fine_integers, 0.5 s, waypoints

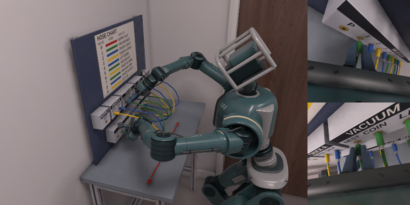R 600 8 1050, 68 32 -66, 0 -90 -43, 13. L 597 92 909, 68 -44 -58, 0 -80 61, 12. Base. Camera 69 1068 1618, 32 -84 -44, -94 -33 -5
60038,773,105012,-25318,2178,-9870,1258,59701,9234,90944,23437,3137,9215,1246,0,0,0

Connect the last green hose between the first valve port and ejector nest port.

62223,214,105248,-25022,2384,-10560,48,61943,9739,91310,23261,3345,9828,48,-13,-2,-1
